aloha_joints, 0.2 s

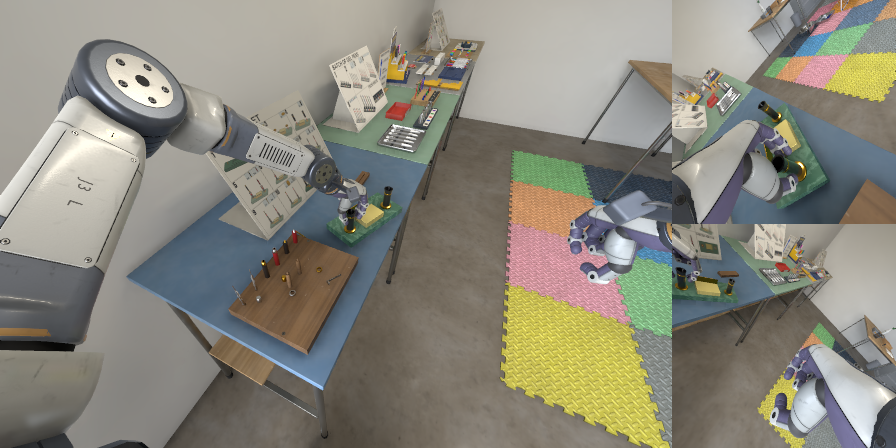R joints 136 76 -125 130 74 -68 56, 470 -300 1012, 0 0 -100, 100 1 0, 11, tips 18 28 107, 18 66 108, 6 43 74, -10 40 66, -21 39 59. L joints 111 16 -145 77 126 -15 3, 675 89 853, 0 0 -100, -81 59 0, 27, tips 15 -26 124, 24 -68 125, 7 -68 126, -10 -40 66, -22 -39 60. Torso joints 635. Head 12 44. Camera 131 17 1351, 71 15 -69, 21 -98 0
[1.932, 0.280, -2.530, 1.349, 2.204, -0.258, 0.051, 0.29, 0.015, -0.026, 0.124, 0.024, -0.068, 0.125, 0.007, -0.068, 0.126, -0.010, -0.040, 0.066, -0.022, -0.039, 0.060, 2.369, 1.326, -2.188, 2.262, 1.293, -1.185, 0.976, 0.12, 0.018, 0.028, 0.107, 0.018, 0.066, 0.108, 0.006, 0.043, 0.074, -0.010, 0.040, 0.066, -0.021, 0.039, 0.059, 0.635, 0.208, 0.762]

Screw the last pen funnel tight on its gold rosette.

[1.962, 0.243, -2.568, 1.391, 1.811, -0.256, 0.610, 0.29, 0.015, -0.026, 0.124, 0.023, -0.068, 0.125, 0.007, -0.068, 0.125, -0.010, -0.040, 0.066, -0.022, -0.039, 0.059, 2.369, 1.323, -2.188, 2.262, 1.293, -1.185, 0.979, 0.12, 0.018, 0.028, 0.107, 0.018, 0.066, 0.108, 0.006, 0.043, 0.074, -0.010, 0.041, 0.066, -0.021, 0.039, 0.059, 0.635, 0.210, 0.762]
